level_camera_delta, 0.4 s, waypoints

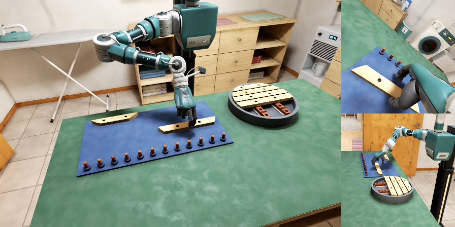R 55 529 653, 0 100 0, 24 0 -97, 56, tips 15 11 125, 24 82 126, 7 82 125, -10 40 66, -22 39 59. Base. Camera 586, -2 61 79, 100 4 0

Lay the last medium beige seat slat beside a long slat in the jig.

R500513500500500500498t500503500i500498500m500498500r500500500l500500499
